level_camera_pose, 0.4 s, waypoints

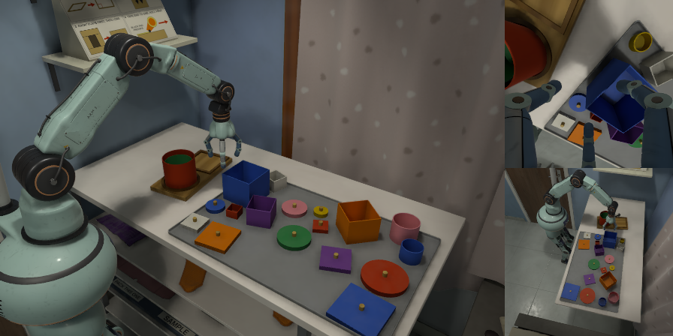R -116 705 1283, 0 100 0, 89 0 -46, 92, tips 0 -54 147, 47 27 147, -47 27 147. Base. Camera 862, -1 51 86, 100 2 0
R471676571500600500589500454092t500500500i500500500m500500500 B500500500

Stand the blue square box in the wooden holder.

R484678567499600500580501440092t500499500
